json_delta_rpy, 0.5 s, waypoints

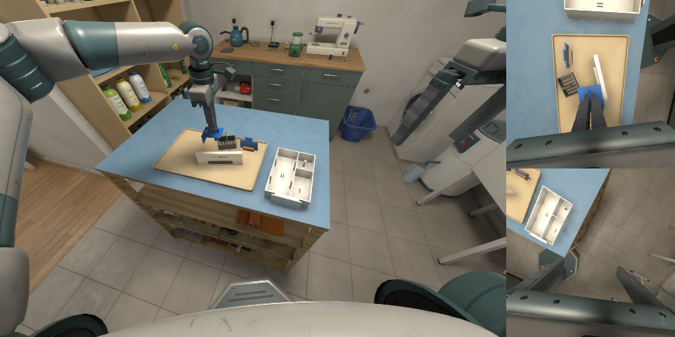R 383 -409 295, 0 0 -100, 0 -100 0, 128. L 647 90 154, 0 1 -100, -98 20 0, 5. Camera 132 -9 527, 64 -6 -76, -9 -100 0

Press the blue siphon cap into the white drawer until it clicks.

{"right": {"position": {"x": -0.3, "y": 0.3, "z": 0.3}, "rotation": {"roll": 0.0, "pitch": -0.1, "yaw": 0.0}}, "left": {"position": {"x": -38.8, "y": -162.4, "z": -1.4}, "rotation": {"roll": -0.5, "pitch": -0.3, "yaw": 37.3}, "grip": 0.00}}
